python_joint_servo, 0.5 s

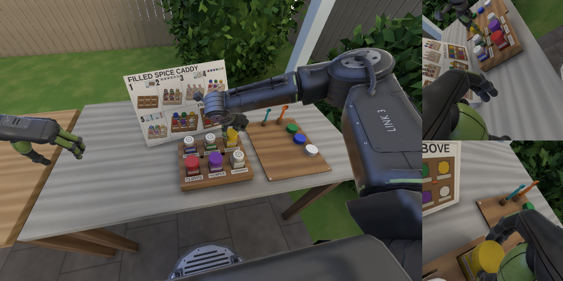R joints 100 26 -117 99 67 -91 132, 512 -174 98, 0 -1 -100, 55 -84 0, 42, tips 15 17 124, 23 73 125, 6 75 125, -10 43 56, -22 42 51. L joints 74 76 -63 98 119 -82 -57, 412 333 211, -1 0 -100, -17 99 0, 61, tips 15 -9 125, 24 -85 126, 6 -85 125, -10 -40 66, -21 -39 60. Torso joints 454. Base. Head -11 50. Camera 98 -13 571, 63 -12 -77, -19 -98 0
right.servo_j([1.749, 0.455, -2.036, 1.735, 1.172, -1.592, 2.309])
right.gripper.move(0.042)
right.move_thumb(0.015, 0.017, 0.124)
right.move_index(0.023, 0.073, 0.125)
right.move_middle(0.006, 0.075, 0.125)
right.move_ring(-0.010, 0.043, 0.056)
right.move_little(-0.022, 0.042, 0.051)
left.servo_j([1.297, 1.324, -1.101, 1.717, 2.081, -1.438, -1.003])
left.gripper.move(0.061)
left.move_thumb(0.015, -0.009, 0.125)
left.move_index(0.024, -0.085, 0.126)
left.move_middle(0.006, -0.085, 0.125)
left.move_ring(-0.010, -0.040, 0.066)
left.move_little(-0.021, -0.039, 0.060)
torso.move(0.454)
base.move(0.000, 0.000, 0.000)
head.move(-0.190, 0.873)

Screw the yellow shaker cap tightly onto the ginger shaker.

right.servo_j([1.757, 0.473, -2.041, 1.762, 1.146, -1.569, 2.265])
right.gripper.move(0.061)
right.move_thumb(0.015, 0.007, 0.124)
right.move_index(0.024, 0.084, 0.125)
right.move_middle(0.006, 0.085, 0.126)
right.move_ring(-0.010, 0.042, 0.059)
right.move_little(-0.022, 0.041, 0.053)
left.servo_j([1.296, 1.326, -1.101, 1.718, 2.082, -1.437, -1.004])
left.move_thumb(0.015, -0.008, 0.125)
left.move_middle(0.006, -0.086, 0.125)
left.move_ring(-0.010, -0.041, 0.065)
head.move(-0.187, 0.873)
